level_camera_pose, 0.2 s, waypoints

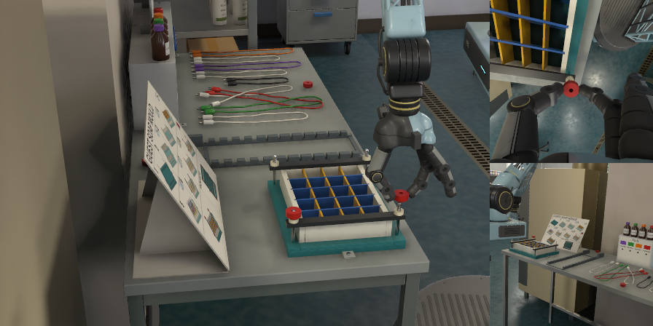R 308 726 1333, 5 100 1, 97 -5 24, 25, tips 0 -26 175, 30 106 172, 0 23 178, -30 95 177. Base. Camera 1736, -1 44 90, 100 2 0
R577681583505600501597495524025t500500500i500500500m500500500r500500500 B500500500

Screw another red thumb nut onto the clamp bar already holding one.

R577683583504600501597496524011t500512495i500502499m500479493 B501500500
